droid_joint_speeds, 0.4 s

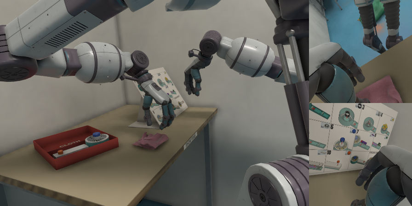R joints 49 30 -47 122 20 -91 46, 613 -36 160, 1 0 -100, 99 17 1, 32, tips 22 32 153, 30 84 155, 6 84 154. L joints 65 60 -72 121 90 -75 -76, 431 201 86, 10 11 -99, 63 76 15, 38, tips 21 -29 153, 29 -86 155, 6 -87 154. Torso joints 524. Base. Camera -432 378 358, 96 -20 -21, -22 -97 -8

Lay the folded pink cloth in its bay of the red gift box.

[0.00, 0.00, 0.00, 0.00, 0.00, 0.00, 0.00, 0.73, 0.000, 0.000, 0.000, 0.000, 0.000, 0.000, 0.000, 0.000, 0.000, -0.15, 0.00, 0.02, -0.15, 0.26, 0.10, -0.28, 0.77, 0.000, -0.011, -0.002, 0.000, 0.008, -0.001, 0.000, 0.005, 0.000, 0.000, 0.000, 0.000, 0.000]
